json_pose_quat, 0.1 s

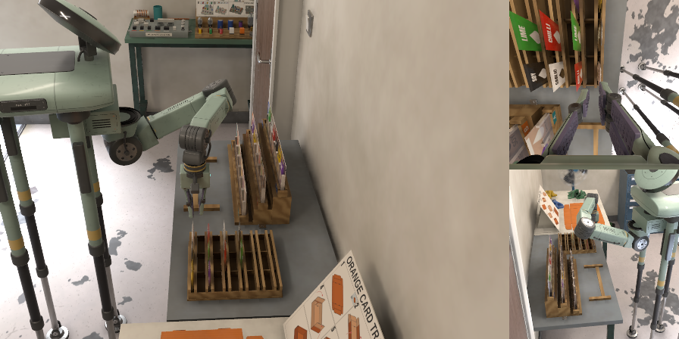R 418 -308 146, 1 0 -100, -98 17 -1, 16. Base. Camera 222 -1566 1108, 24 81 -54, 97 -26 4
{"arm": {"position": [0.418, -0.308, 0.146], "rotation": [0.003, -0.642, 0.766, -0.002], "gripper": 0.016}, "base": [0.000, 0.000, 0.000]}

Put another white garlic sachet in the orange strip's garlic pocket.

{"arm": {"position": [0.405, -0.322, 0.133], "rotation": [-0.001, -0.643, 0.766, -0.001]}}
